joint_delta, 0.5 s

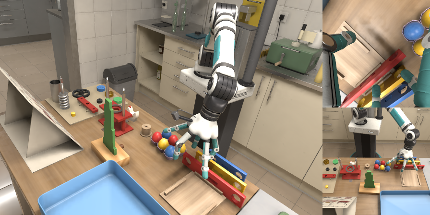R joints -47 39 75 -14 60 -125, 552 455 110, 23 -6 -97, -97 2 -23, 104, tips 0 -65 147, 113 -37 129, 34 46 147, -34 47 147, -108 -35 133. Torso joints 629. Base. Camera 1022 882 657, -52 -68 -52, -83 56 9

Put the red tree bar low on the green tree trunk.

R478578372623596368463t500516500i501500499m487482500r513482500l496499496 B500500500
